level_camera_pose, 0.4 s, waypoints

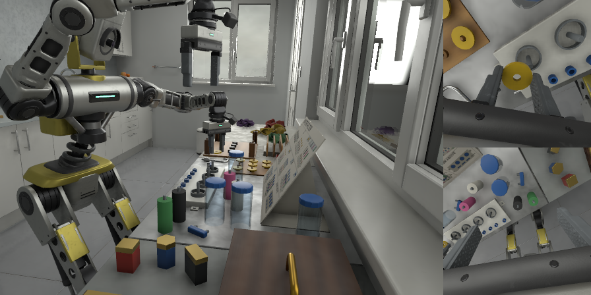R -47 20 748, 0 100 0, -49 0 -87, 110. L -11 309 1209, 1 100 1, -81 1 -59, 41. Base. Camera 420, 1 24 97, 100 -3 0
R488505437500600500451500413110 L497577552501600501419501441041 B500500500

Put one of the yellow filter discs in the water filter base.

L494581548500600500419500441031
